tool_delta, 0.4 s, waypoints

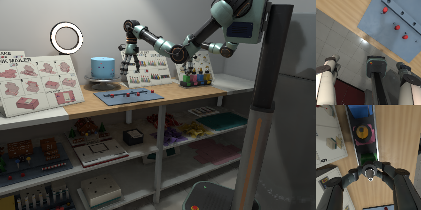R 254 339 1865, 1 100 -3, 47 -4 -88, 22, tips 0 -19 145, 12 20 147, -12 20 146. L -136 246 1310, 0 100 0, 45 0 90, 126, tips 0 75 145, 12 -74 147, -12 -74 147. Base. Camera 466, 2 32 95, 100 -6 0

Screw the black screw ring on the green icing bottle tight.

R501502500501496600485t500527487i500479491m500480492 L500500500 B500500500
